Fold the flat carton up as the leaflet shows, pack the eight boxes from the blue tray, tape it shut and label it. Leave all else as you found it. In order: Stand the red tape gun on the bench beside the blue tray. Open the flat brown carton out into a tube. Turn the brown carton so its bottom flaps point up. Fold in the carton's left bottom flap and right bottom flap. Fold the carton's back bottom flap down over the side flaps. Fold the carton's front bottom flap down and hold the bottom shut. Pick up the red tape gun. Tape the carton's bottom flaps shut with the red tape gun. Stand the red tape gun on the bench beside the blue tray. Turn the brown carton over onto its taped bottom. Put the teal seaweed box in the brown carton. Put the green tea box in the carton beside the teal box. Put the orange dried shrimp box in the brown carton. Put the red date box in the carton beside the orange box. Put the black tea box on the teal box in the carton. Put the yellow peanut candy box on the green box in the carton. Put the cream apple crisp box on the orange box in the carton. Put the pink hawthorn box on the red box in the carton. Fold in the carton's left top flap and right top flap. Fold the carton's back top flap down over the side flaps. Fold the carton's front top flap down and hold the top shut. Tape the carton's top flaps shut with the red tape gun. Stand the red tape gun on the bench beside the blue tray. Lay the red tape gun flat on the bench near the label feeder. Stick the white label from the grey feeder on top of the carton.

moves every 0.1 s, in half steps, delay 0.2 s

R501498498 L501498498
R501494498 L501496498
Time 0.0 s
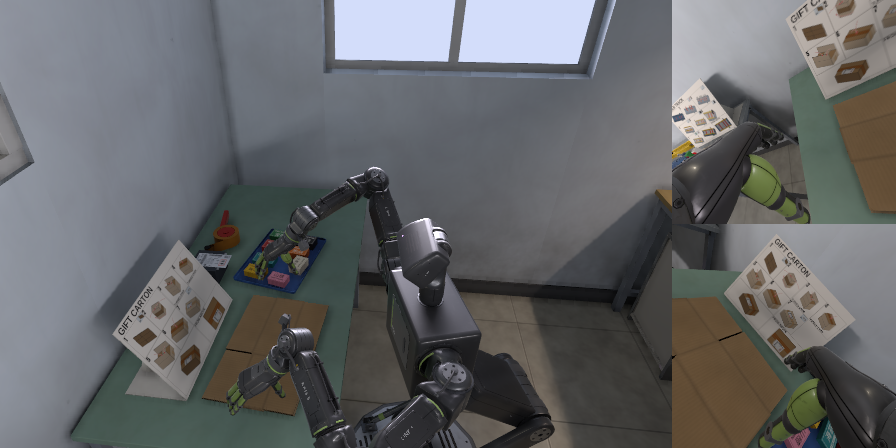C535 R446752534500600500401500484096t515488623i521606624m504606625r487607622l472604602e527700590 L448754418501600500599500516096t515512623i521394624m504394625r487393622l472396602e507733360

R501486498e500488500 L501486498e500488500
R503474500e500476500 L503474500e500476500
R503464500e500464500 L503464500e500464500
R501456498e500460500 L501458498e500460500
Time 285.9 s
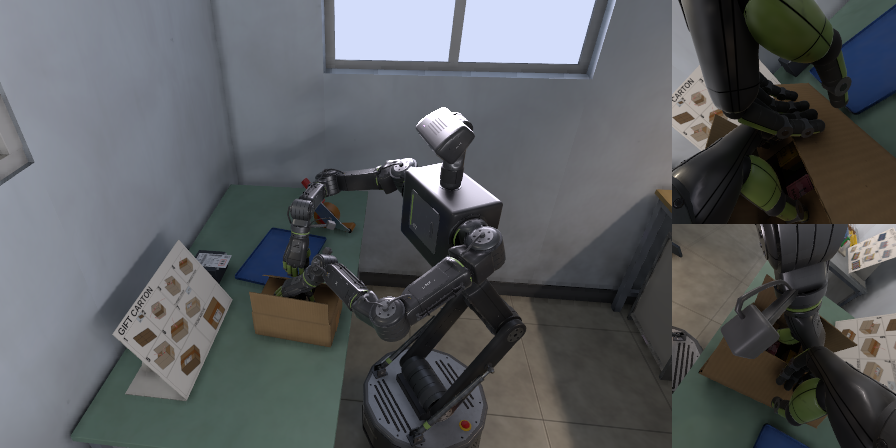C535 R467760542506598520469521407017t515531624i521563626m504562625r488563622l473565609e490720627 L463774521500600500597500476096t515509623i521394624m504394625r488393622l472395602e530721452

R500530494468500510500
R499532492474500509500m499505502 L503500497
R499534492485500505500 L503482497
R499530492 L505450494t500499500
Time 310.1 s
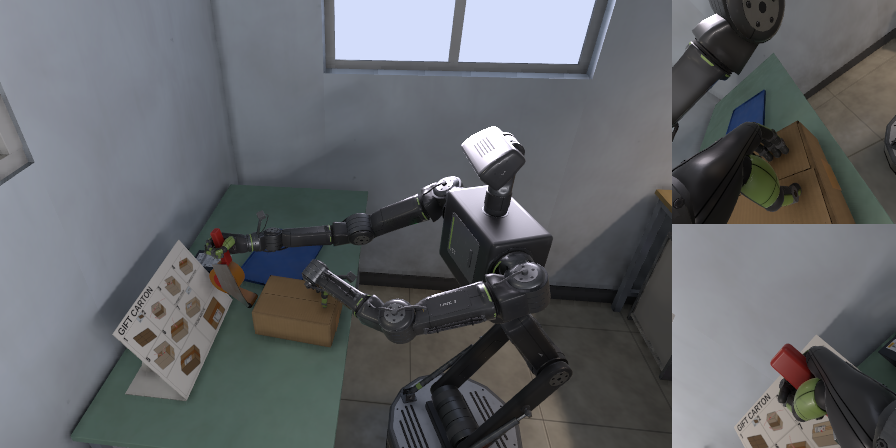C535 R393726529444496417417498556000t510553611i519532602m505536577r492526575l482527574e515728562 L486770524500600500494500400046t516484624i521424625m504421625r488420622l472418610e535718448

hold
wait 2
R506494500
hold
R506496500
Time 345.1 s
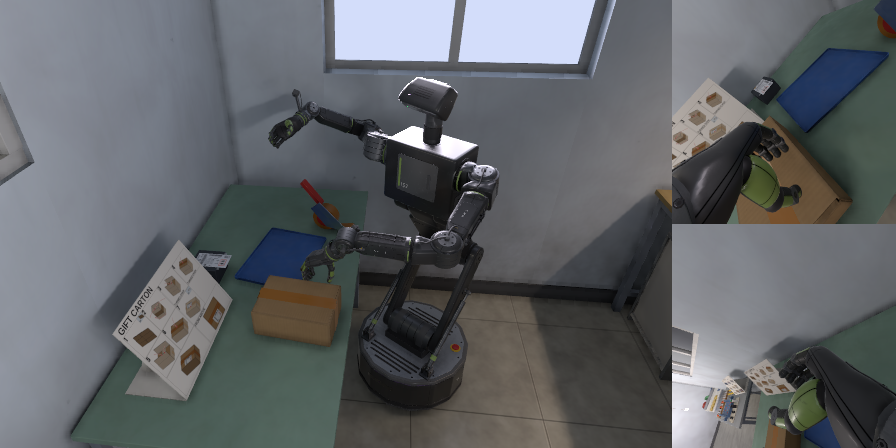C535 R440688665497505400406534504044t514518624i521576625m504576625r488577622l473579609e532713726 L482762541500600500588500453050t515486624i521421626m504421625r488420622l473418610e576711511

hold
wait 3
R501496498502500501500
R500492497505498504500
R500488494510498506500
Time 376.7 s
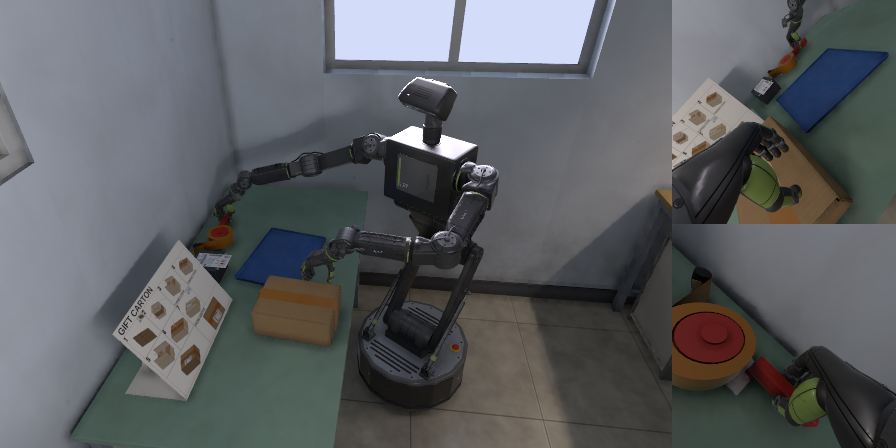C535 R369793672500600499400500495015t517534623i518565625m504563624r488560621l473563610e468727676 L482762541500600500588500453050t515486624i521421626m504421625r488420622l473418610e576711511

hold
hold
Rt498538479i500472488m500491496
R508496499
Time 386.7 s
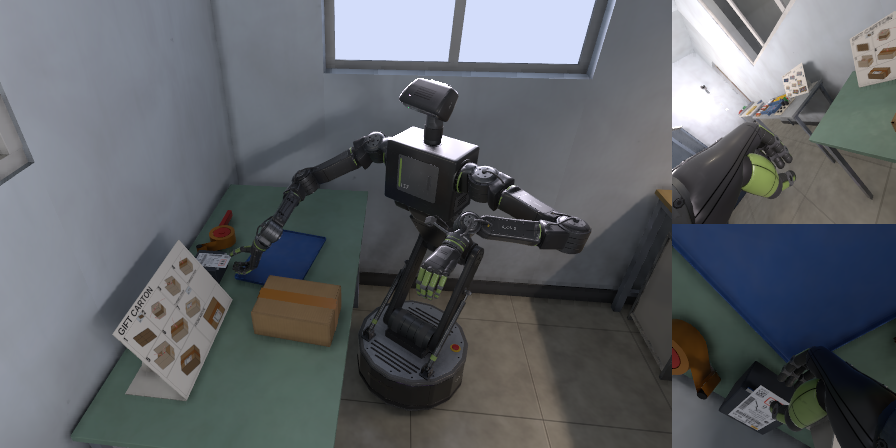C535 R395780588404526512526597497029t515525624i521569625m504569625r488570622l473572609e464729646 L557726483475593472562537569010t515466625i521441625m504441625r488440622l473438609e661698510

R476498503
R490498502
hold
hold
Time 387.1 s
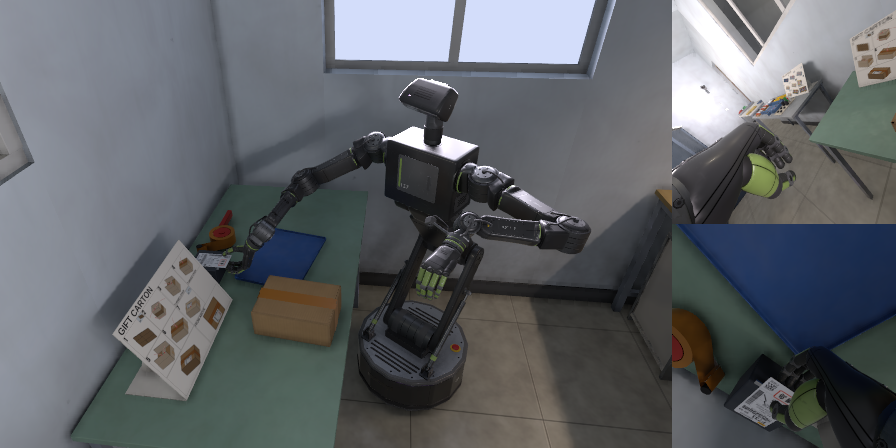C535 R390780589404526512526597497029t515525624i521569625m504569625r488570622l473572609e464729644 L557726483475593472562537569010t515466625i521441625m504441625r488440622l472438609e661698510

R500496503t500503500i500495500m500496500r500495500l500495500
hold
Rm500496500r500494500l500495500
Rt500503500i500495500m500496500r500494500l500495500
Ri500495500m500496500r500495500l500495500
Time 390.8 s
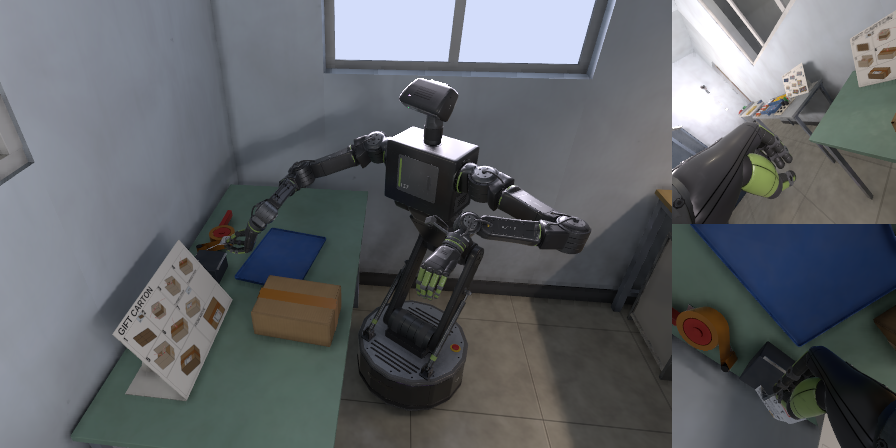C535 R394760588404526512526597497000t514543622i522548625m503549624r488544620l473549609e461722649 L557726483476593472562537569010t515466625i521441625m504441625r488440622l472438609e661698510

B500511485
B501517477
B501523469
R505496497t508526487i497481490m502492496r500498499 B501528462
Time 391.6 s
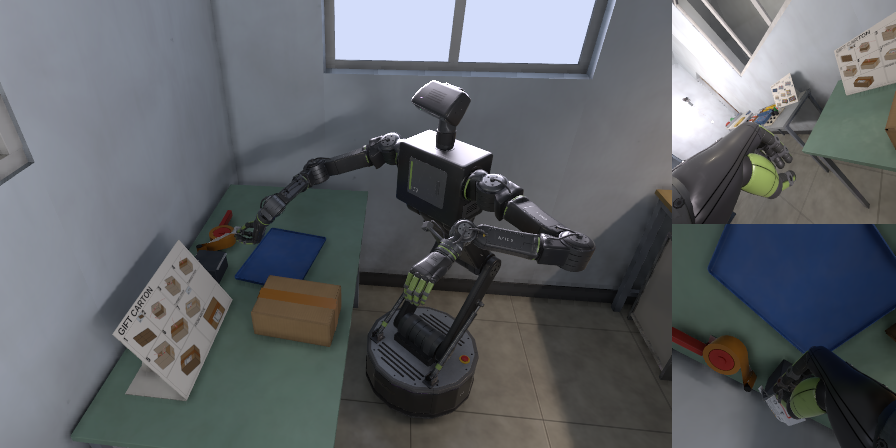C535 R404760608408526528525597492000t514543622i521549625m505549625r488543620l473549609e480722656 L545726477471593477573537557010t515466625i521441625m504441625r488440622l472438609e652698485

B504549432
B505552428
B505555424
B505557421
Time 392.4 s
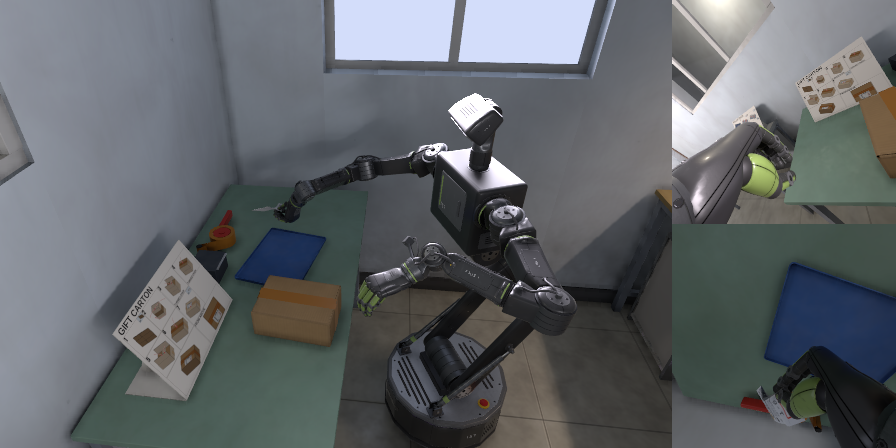C535 R443760649429526566519597482000t514543622i521549625m505549625r488542620l473549609e532722659 L513726469464593492591537519010t515466625i521441625m504441625r488440622l472438609e612698429

B505558419
B505557421
B505556423
B505553427
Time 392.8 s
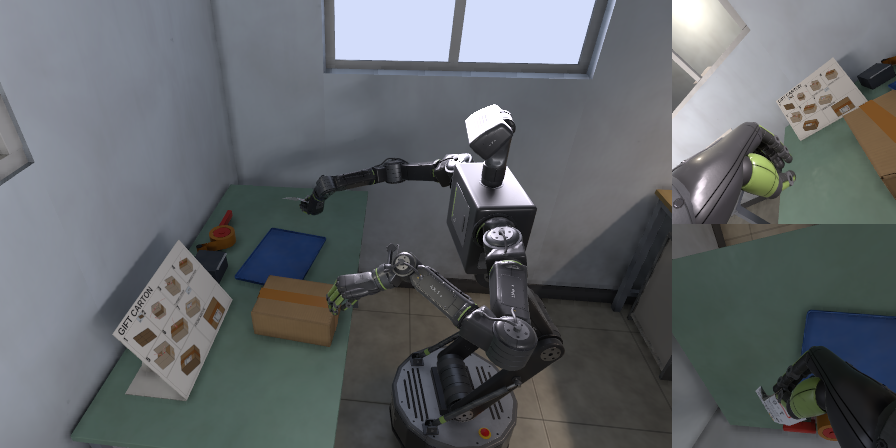C535 R471760663448526581514597478000t514543622i521549625m505549625r488543620l473549609e560722650 L494726471463593501593537496010t515466625i521441625m504441625r488440622l472438609e581698408

B504550431
B503546436
B503542441
B503538447
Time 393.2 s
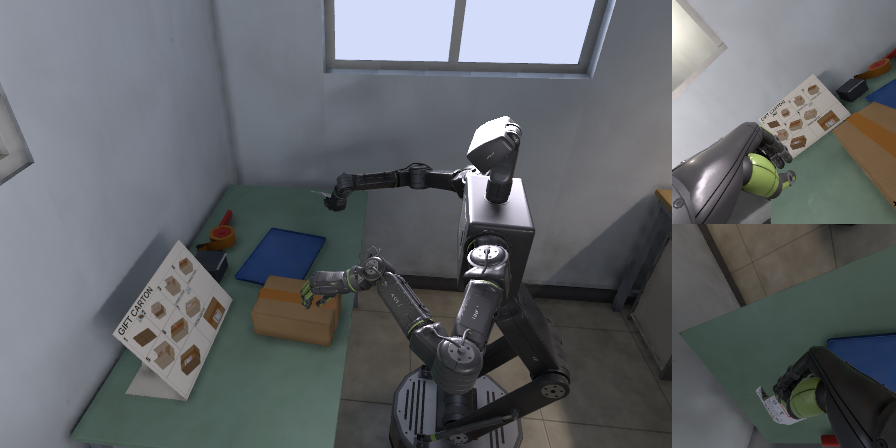C535 R497760668466526590509597476000t514543622i521549625m505549625r488543620l473549609e581722638 L479726476464593509590537477010t515466625i521441625m504441625r488440622l472438609e551698397

B502533454
B501528461
B501523468
Rt510525488i497479490m500491495 B501518475
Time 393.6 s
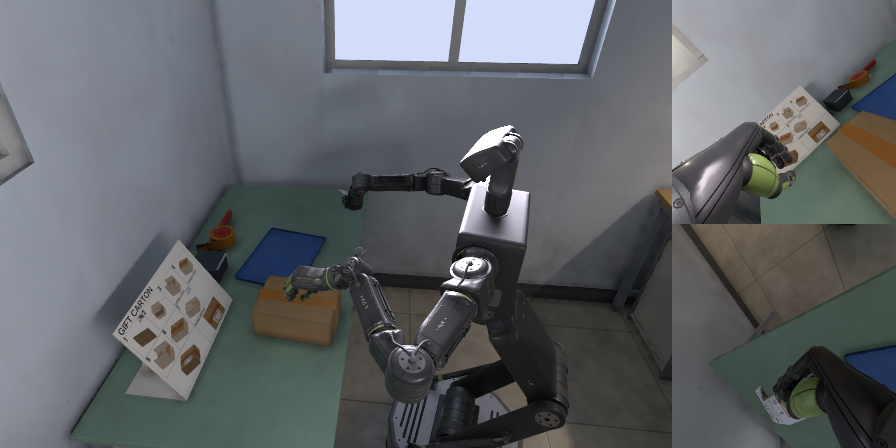C535 R515760669479526594505597475000t514543622i521549625m505549625r488543620l473549609e594722627 L469726481466593514586537464010t515466625i521441625m504441625r488440622l472438609e529698393

B500513483
B500507491
hold
hold
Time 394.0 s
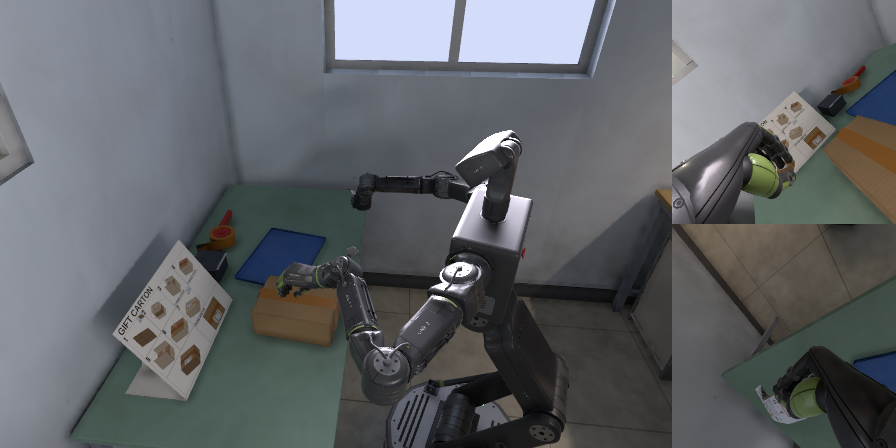C535 R522760669485526595504597475000t514543623i522548625m504549624r488543620l473549609e599722622 L466726484467593516583537459010t515466625i521441625m504441625r488440622l472438609e520698392

hold
hold
hold
hold
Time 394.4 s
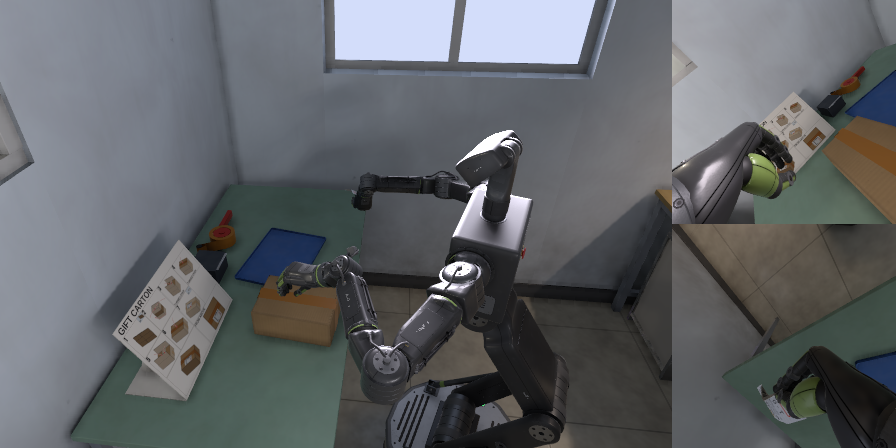C535 R522760669485526595504597474000t514543623i522548625m504549624r488543620l473549609e599722622 L466726485466593516583537459010t515466625i521441625m504441625r488440622l472438609e520698392

R489494457500490500500 L496500507498506499500
R477490415500482500500t511526487 L490502518495512496500
R473490399500478500500 L488502521494514495500
R470490399500478500500t511530484i497477488r500499500 L486502520494514495500
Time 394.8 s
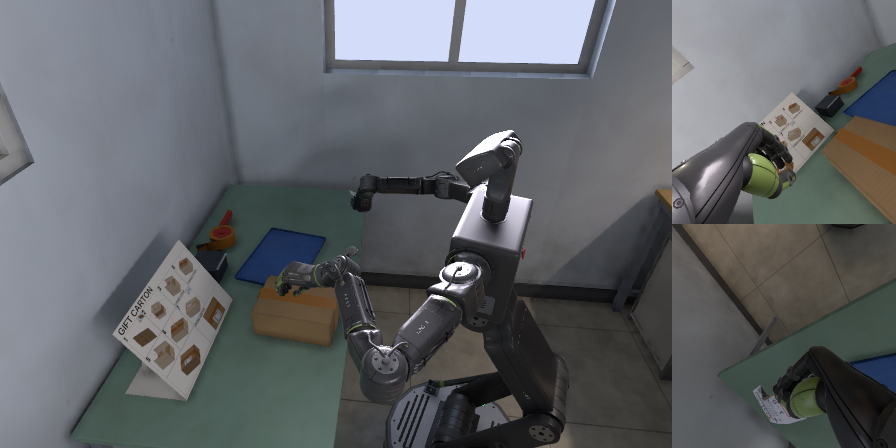C535 R519759660478526594506597475000t514543623i522548625m504549624r488543620l473549609e599723622 L465726486468594516582535455010t515466625i521441625m504441625r488440622l472438609e519698393

R471490402500478500500t512533480i497475486m501490494 L486502520497512495500
R472488403500478500500t512532481 L488502521497512495500
R472488403500478500500t511525487i497479489m501492495 L488502521495514496500
R471488402500478500500 L488502521495514496500
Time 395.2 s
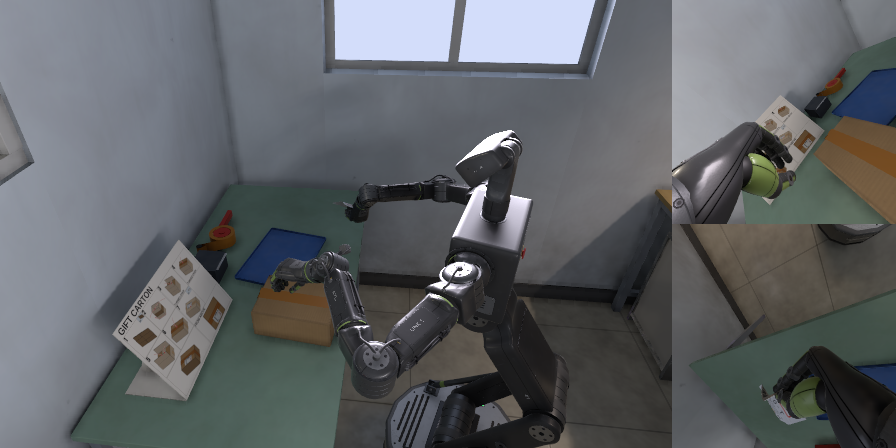C535 R512757638463526589510597476000t514543623i521548625m503548624r488543620l473549609e595725619 L462727491474595515579530446010t515466625i521441625m504441625r488440622l472438609e515699397

R471488402500478500500 L489502519495514496500
R472488403500478500500 L489502519494514495500
R472490403498478499500 L489502522494514495500
R472490403498478499500 L489502522495512496500
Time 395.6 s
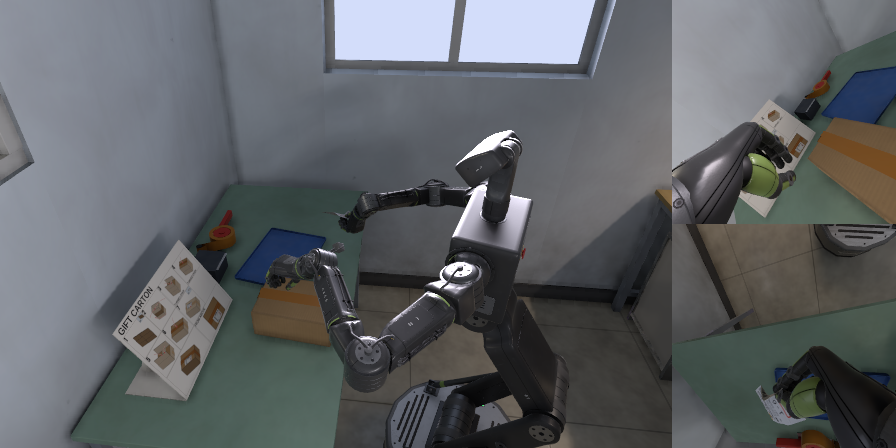C535 R504755616448526581514597478000t514543623i522548625m505549624r488543620l473549609e587728615 L459729495479597514573525436010t515466625i521441625m504441625r488440622l472438609e511699401

R472490403500478500500 L488502521495512496500
R472488403500478500500 L488502521495514496500
R472488403500478500500 L489502522495514496500
R471490404499478502500 L489502522494514495500
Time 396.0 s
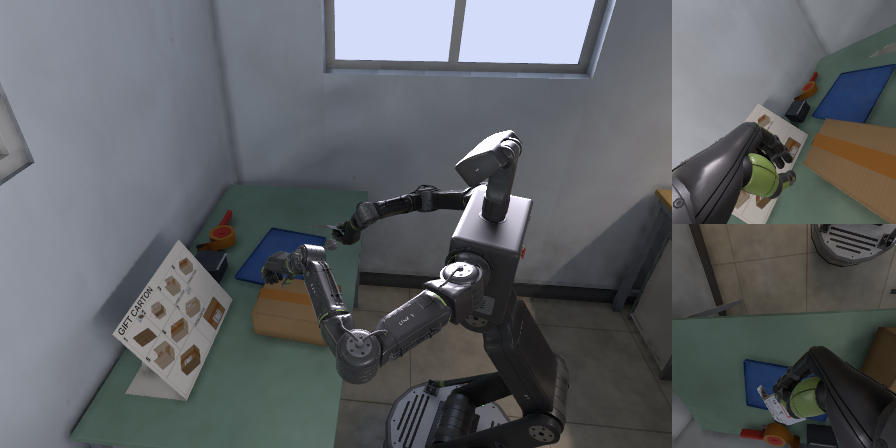C535 R496753595435527572518596481000t514543623i522548625m505549624r488543620l473549609e577729608 L456730500484598512567519428010t515466625i521441625m504441625r488440622l472438609e507700407

R471490404499478502500 L489502522494514495500
R471488404500478500500 L489502522495512496500
R471488404500476500500 L489502522495512496500
R471490404498476499500 L489502522495514496500
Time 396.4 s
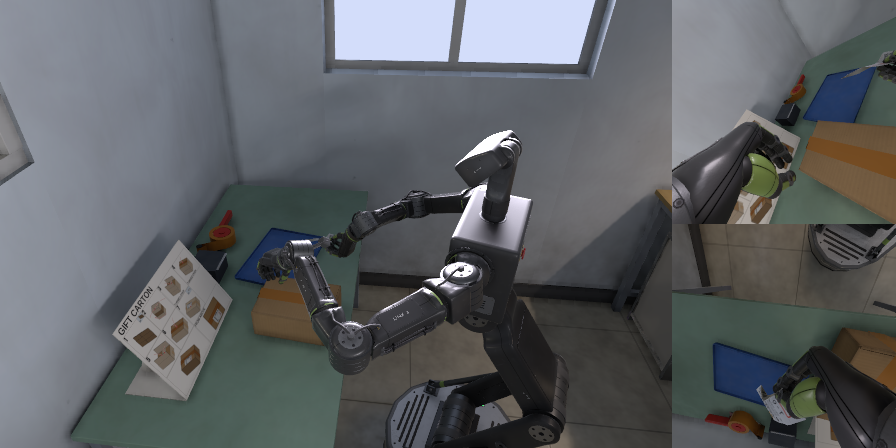C535 R488751573424526560521596484000t514543623i522548625m505549624r488543620l473549609e566729598 L453731504489599509560514421010t515466625i521441625m504441625r488440622l472438609e503700413

R472490406498478499500t512525487r500501500 L489502522495514496500
R472488406500478500500 L489502522494512495500
R471488404499478502500 L489502522494512495500
R471488404499478502500 L489502522495514496500e486494532
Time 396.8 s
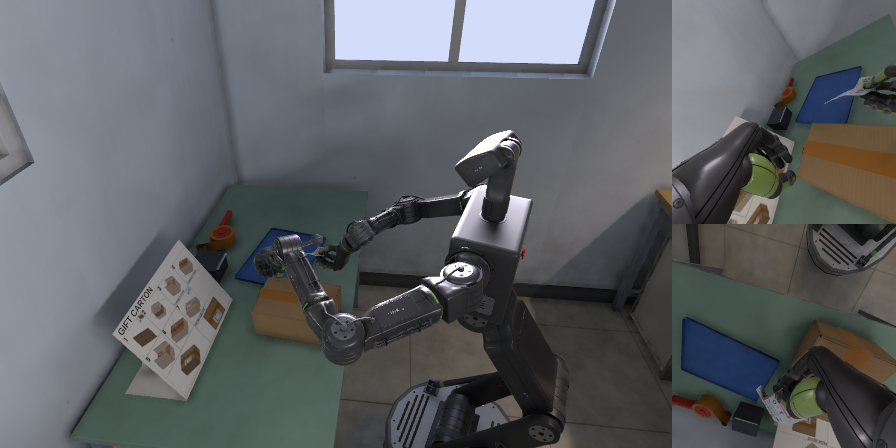C535 R480750551416527546524596488000t515543623i522549625m505549624r488543620l473549609e557727587 L450732509493600506552508415010t515466625i521441625m504441625r488440622l472438609e500700420

R471488404500476500500e465476442 L489502522495514496500
R471488404500476500500e462452449 L489502522495514496500
R471488404500476500500t512527486i497477488m500491495r500499500e460432451 L489504522494512495500
R474490413498480499500t513531482i496475486m500490494e466432450 L490502521495512496500
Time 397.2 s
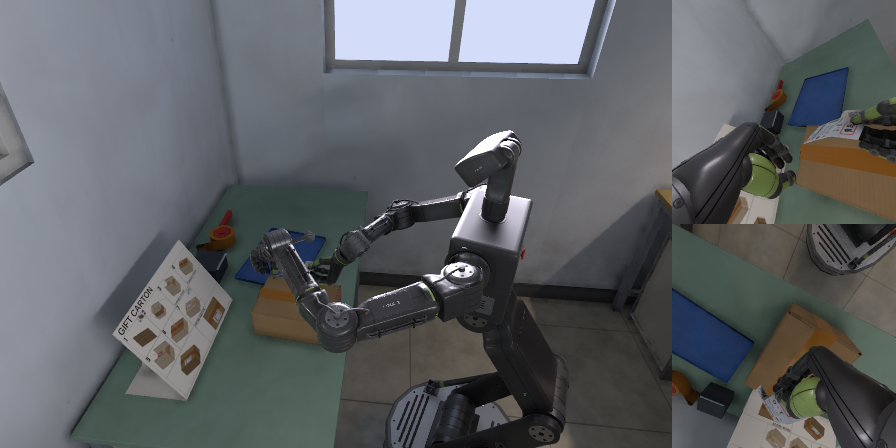C535 R472747529409527531526596492000t515543623i522549625m505549624r488543620l473549609e549721574 L447733513497600503543503410010t515466625i521441625m504441625r488440622l472438609e497699428

R486492446497488500500t513534479i496472484m501489493r501498499e480458468 L496498515497508497500
Rt514536477i497471483
R504498501500498500500t513533479i497473484m502490494
Rt513527486i497477487m503493496r500501500
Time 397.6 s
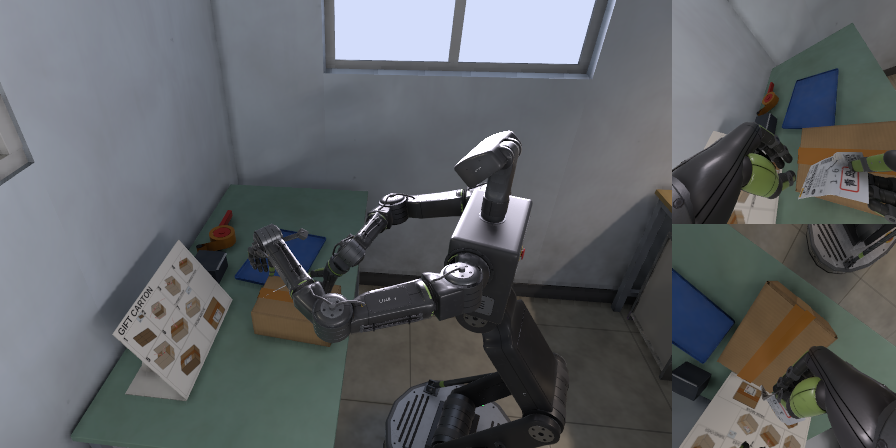C535 R468747517406527522527596494000t514543623i521548625m502548624r489542619l473549609e544712568 L445734516500600500537500407010t515466625i521441625m504441625r488440622l472438609e495699433

Rt513524487i497478488
hold
R502498501i497477488
hold
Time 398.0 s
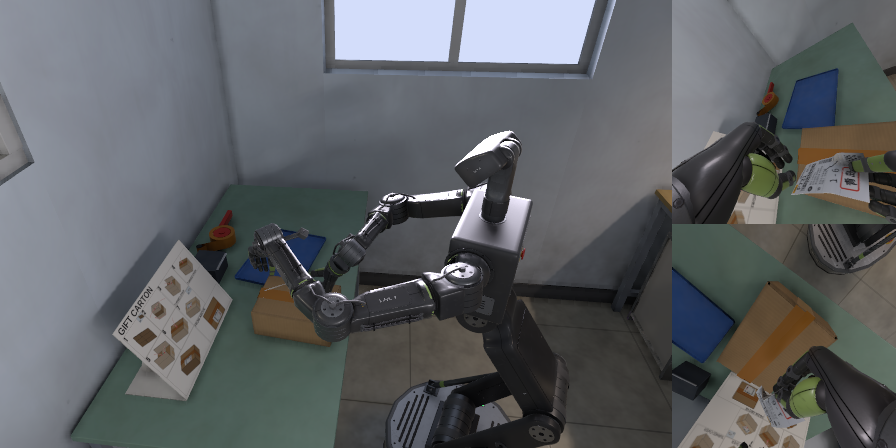C535 R468746517406527522527596494000t515543623i522549625m506548624r489543619l473549609e544712568 L445734516500600500537500407010t515466625i521441625m504441625r488440622l472438609e495699433

hold
Rt510519491i497482491m499494496
R503496503t503507498i499494498m499498499
Rt500499500i500501500m500501500r500501500l500501500
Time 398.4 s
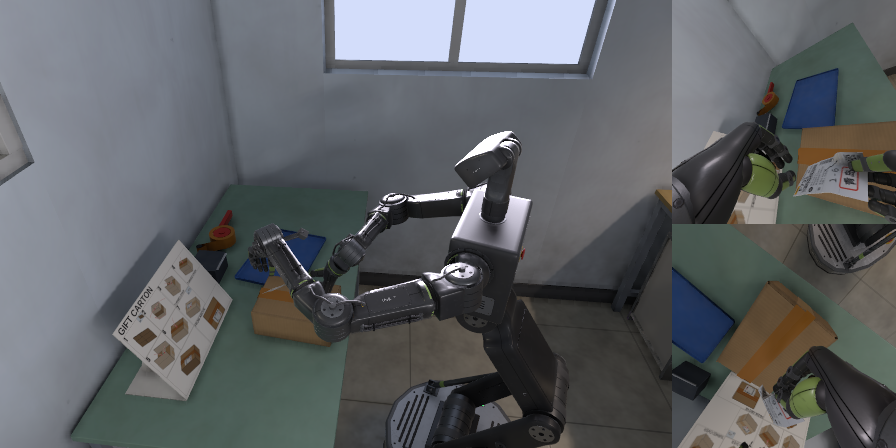C535 R468746517406527522527596494000t515543623i522549625m506548624r489543619l473549609e544712568 L445734516500600500537500407010t515466625i521441625m504441625r488440622l472438609e495699433

Rt500497500i500504500m501503500r500504500l500504500
Rt500495500i500507501m501505500r500506500l500505500
Rt500489500i500513499m501512500r499515502l499512500
Rt500489501i500516499m500514500r499512501l499509500
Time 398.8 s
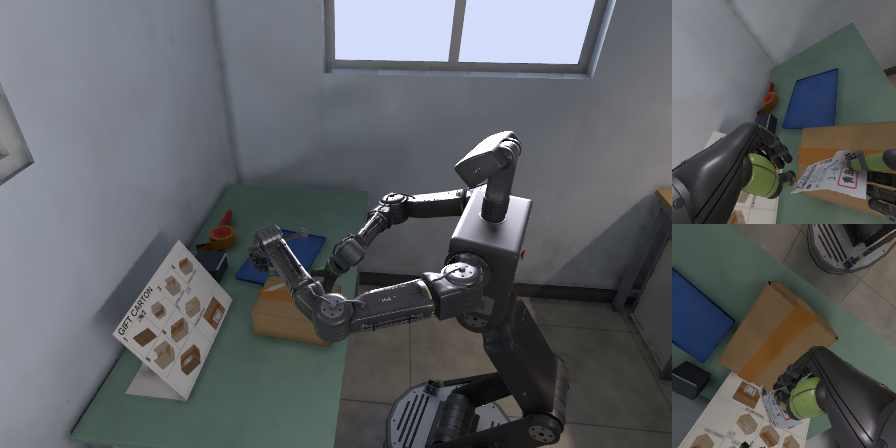C535 R468746517406527522527596494000t515540623i522553625m506552624r489546619l473552609e544712568 L445734516500600500537500407010t515466625i521441625m504441625r488440622l472438609e495699433

Rt500494501i499512498m498509501r499511501
Rt500499501i499508499m498502501r500507501l500505500
Ri498503500r500505501
Ri499500500
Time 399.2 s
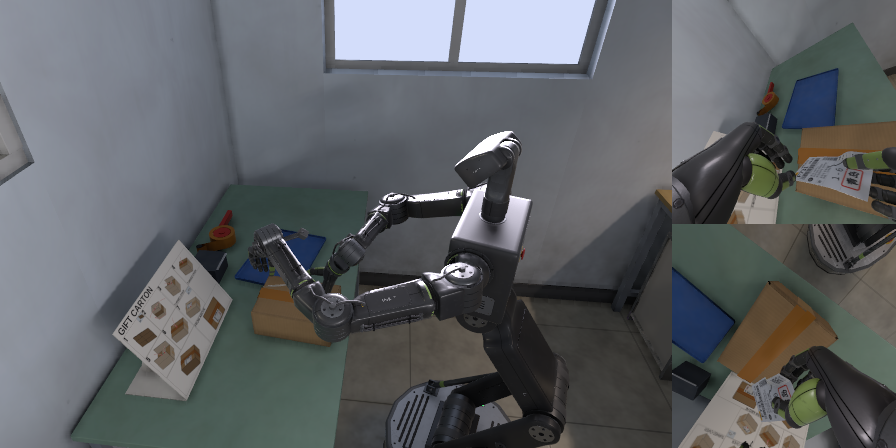C535 R468746517406527522527596494020t515530624i521568624m505564625r488560621l472562609e544712568 L445734516500600500537500407010t515466625i521441625m504441625r488440622l472438609e495699433

Ri499498501
Ri500497501l500501500
Ri500496501
Ri500496500
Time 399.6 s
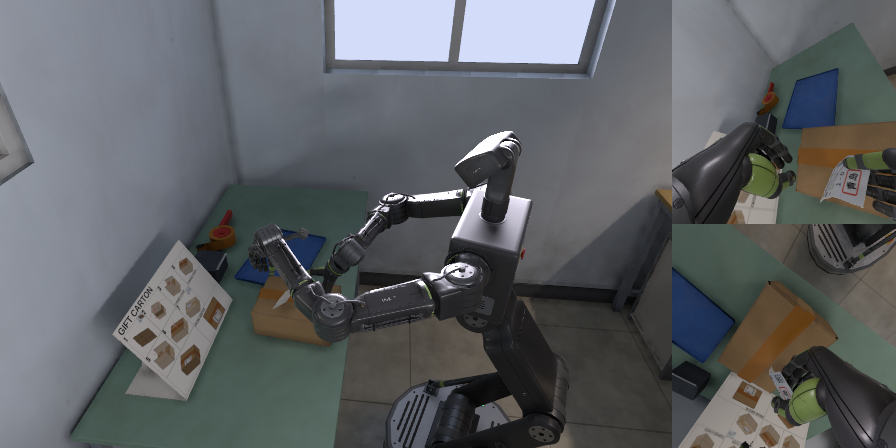C535 R468746517406527522527596494018t515531624i520567625m504562625r488563621l472565609e544712568 L445734516500600500537500407010t515466625i521441625m504441625r488440622l472438609e495699433

Ri501496500
Ri501497500
hold
Ri500498500
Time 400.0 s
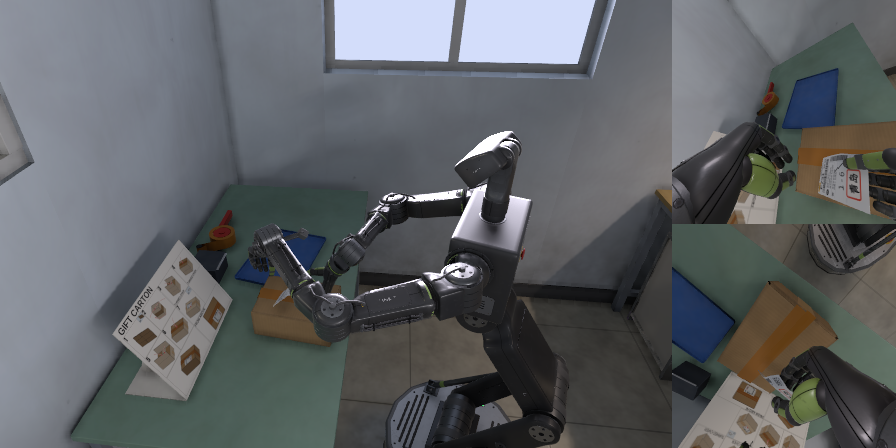C535 R468746517406527522527596494016t515531624i521563625m504562625r488563621l472565609e544712568 L445734516500600500537500407010t515466625i521441625m504441625r488440622l472438609e495699433

Ri500499500
hold
hold
hold
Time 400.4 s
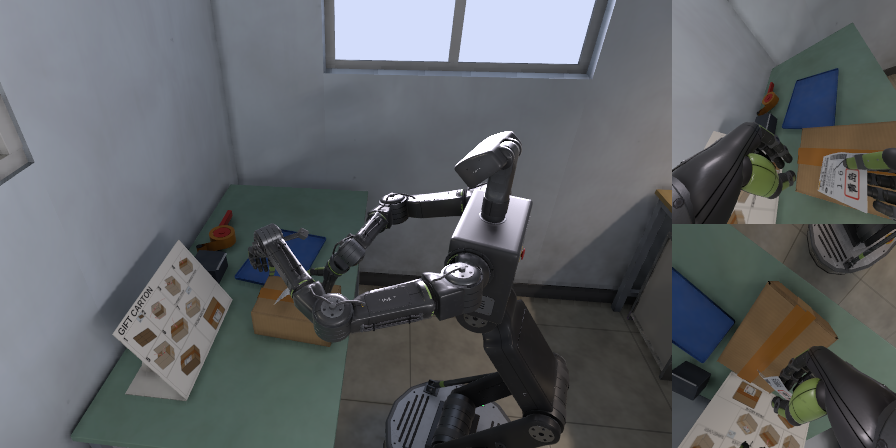C535 R468746517406527522527596494015t515531624i521561625m504562625r488563621l472565609e544712568 L445734516500600500537500407010t515466625i521441625m504441625r488440622l472438609e495699433

R495506506500492500500i500501500 L510518501
R488516511500486500500 L516540500502500501500
R488518511500488500500 L516546500
R494512508499492502500 L513540500
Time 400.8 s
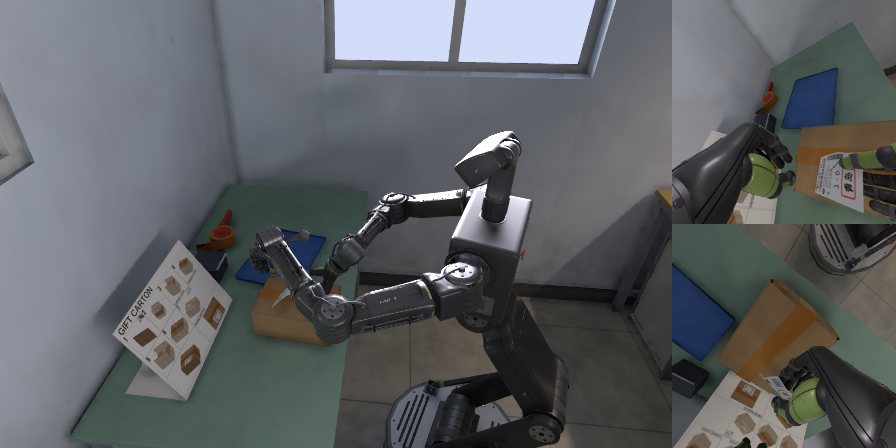C535 R466748518405527517527596496016t515531624i521562625m504562625r488563621l472565609e545712570 L447738516500600500537500407010t515466625i521441625m504441625r488440622l472438609e496701432

R499506504 L508536499
R502504501 L507534501
R503504500 L504532501
R504502501 L504532501
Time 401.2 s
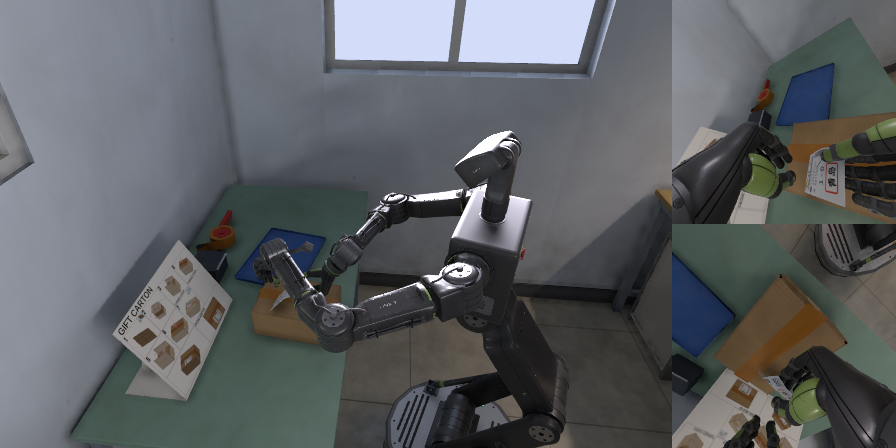C535 R465750519405527513527596496016t515531624i521562625m504562625r488563621l472565609e545714571 L448747516500600501537501407010t515466625i521441625m504441625r488440622l472438609e496705430

R503502503 L506532500
R503502503 L506532500
R503502500 L506534500
R503504500 L504532501e500506503
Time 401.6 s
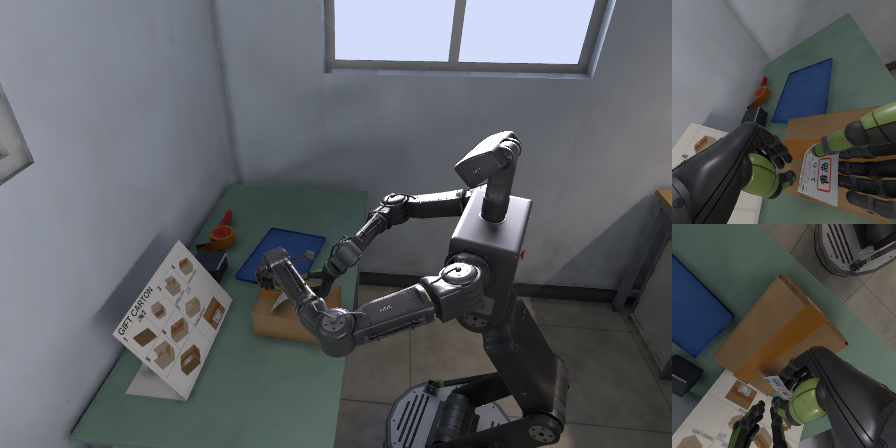C535 R465752519405527513527596496016t515531624i521562625m504562625r488563621l472565609e546714571 L449755516500600501537501407010t515466625i521441625m504441625r488440622l472438609e497709430

R506506500i501501501 L506530502e500504503
R510510501 L506524500e502510501
R517520499 L508522499
R521528497 L507516501
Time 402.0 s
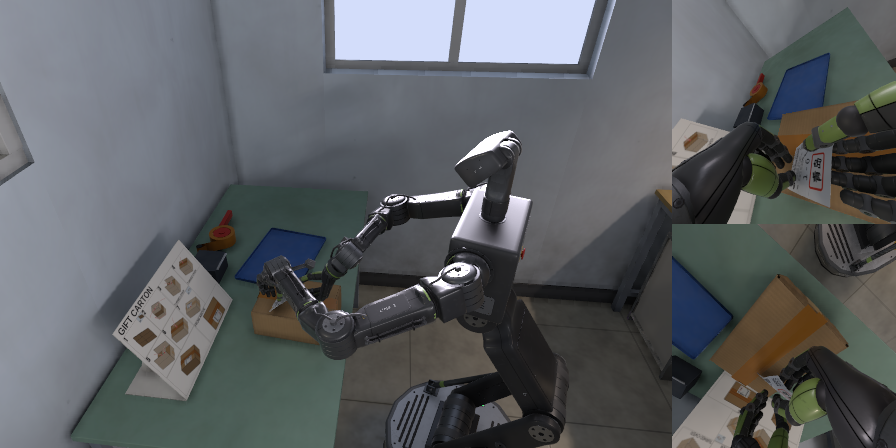C535 R466754518405527513527596496016t515531624i522563626m504562625r488563621l472565609e546715571 L449762516500600501537501407010t515466625i521441625m504441625r488440622l472438609e498710429

R525530495i499499499 L508516499
R524528497 L508516499
R521524497498500499500 L507516501
R515516497 L507520501
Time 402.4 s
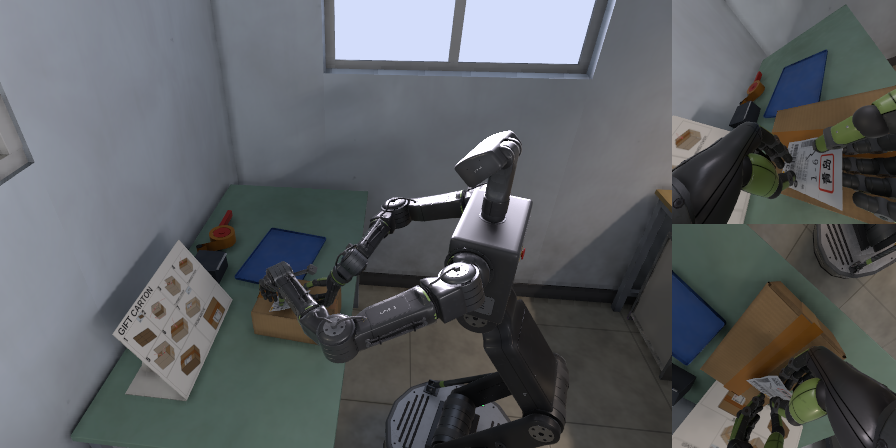C535 R470760517405527513527596496016t515531624i521562625m504562625r488563621l472565609e547719572 L450766515500600501537501407010t515466625i521441625m504441625r488440622l472438609e498712429

R510508501 L507524501
L506524500
L504514501
L504512498
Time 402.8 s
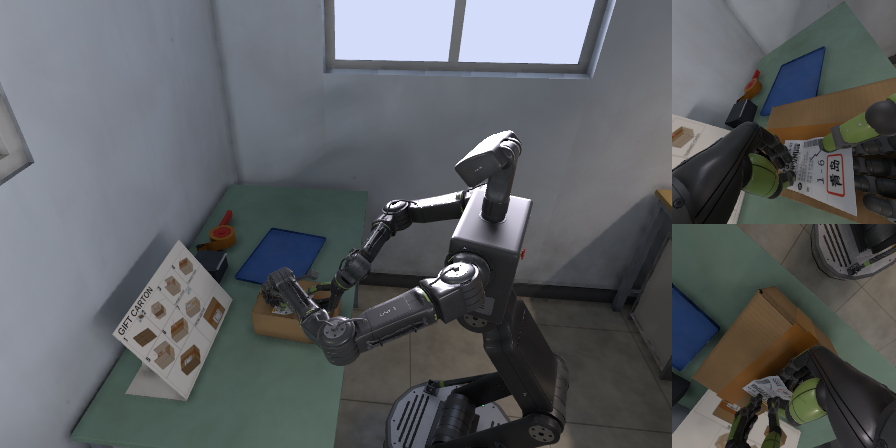C535 R472763517405527513527596496016t515531624i521563625m504562625r488563621l472565609e548721572 L451770516500600501537501407010t515466625i521441625m504441625r488440622l472438609e499714429

hold
hold
Rt500499500i500500499m500501500r500501500l500501500
hold
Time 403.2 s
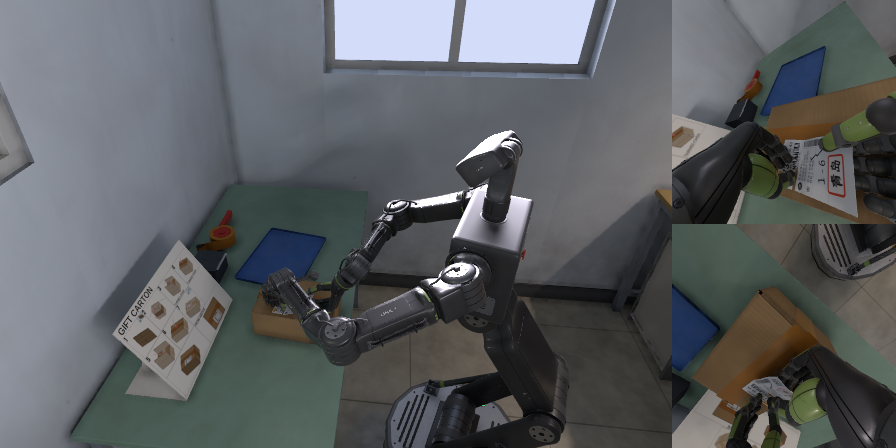C535 R472763517405527513527596496016t515531624i521563625m504562625r488563621l472565609e548721572 L451770516500600501537501407010t515466624i521441625m504441625r488440622l473438609e499715429

hold
R503496500i500500501
Ri500500501
R502496501
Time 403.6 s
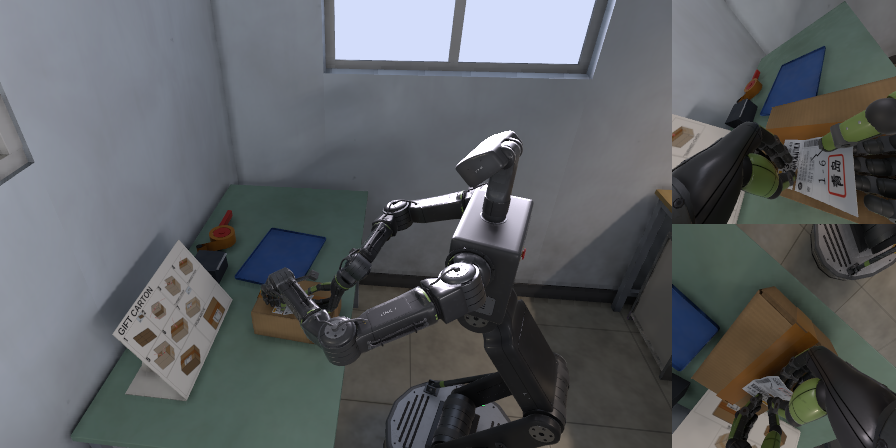C535 R472763517405528513527596496018t515530624i521564625m504563625r488564621l472566609e548721572 L451770516500600501537501407010t515466624i521441625m504441625r488440622l473438609e499715429

R504496501
R520496498i500499500
R538496493 L506512500
R556496490500502500500 L506512500
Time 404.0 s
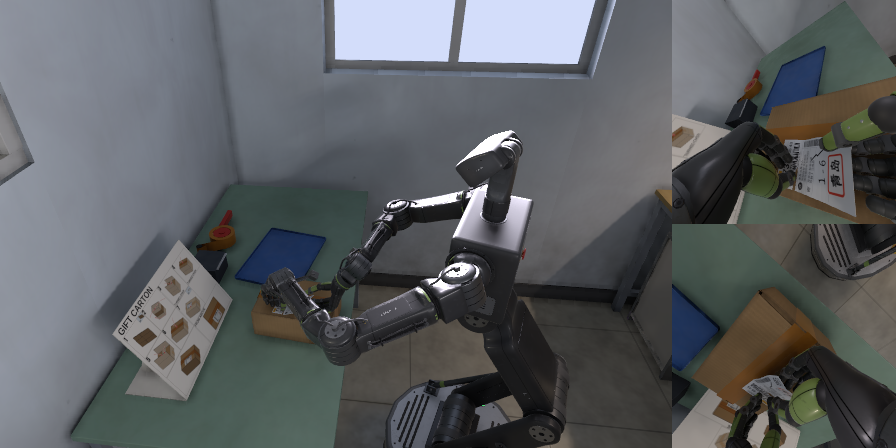C535 R473762517405527513527596496020t515530624i521567627m504563625r488564621l472566609e548721572 L451770516500600501537501407010t516466624i521441625m504441625r488440622l473438609e499714429

R560498488500504500500
R567500483500506500500 Lt499500500
R574502481501510498500
R575504480501510498500e507528482
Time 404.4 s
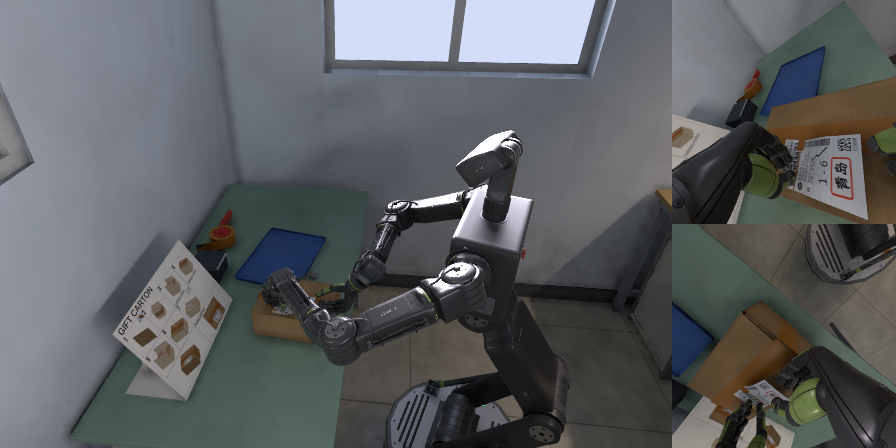C535 R486762514405527515527596495018t515530624i521563626m504563625r488564621l472566609e549723573 L451770516500600501537501407010t515466624i521441625m504441625r488440622l472438609e499715429

R568510482500508500500e515546479
R547530488499506502500e524556484 Lt499501500
R525550495e533562486
R508556499i500501500e536558489
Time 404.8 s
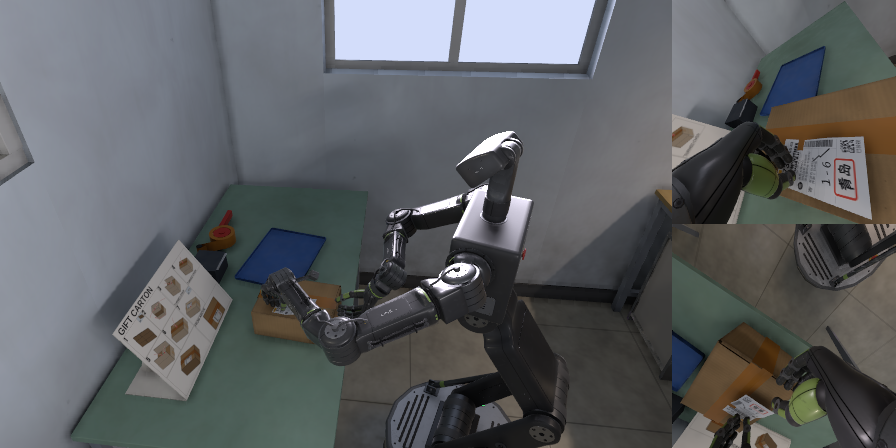C535 R500766509406527521527596493018t515530624i521563626m504563625r488564621l472566609e552732570 L451770516500600501537501407009t515465624i521441625m504441625r488440622l473438609e499715429

R499552502e530548489
R489540504e518528494
R482526506
R486512504
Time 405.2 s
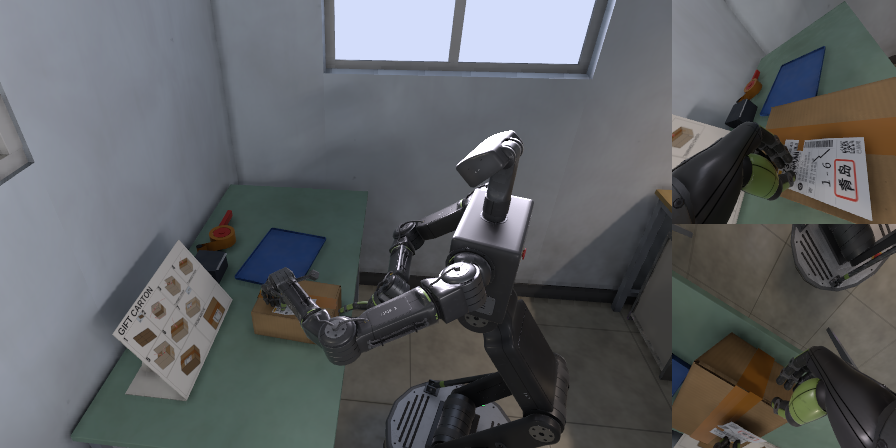C535 R500777510406527522526596493018t515530624i521564626m504563625r488564621l472566609e559742568 L451770516500600501537501407010t515466624i521441625m504441625r488440622l473438609e499715430

Lt499501501
hold
hold
L524512494
L546512489
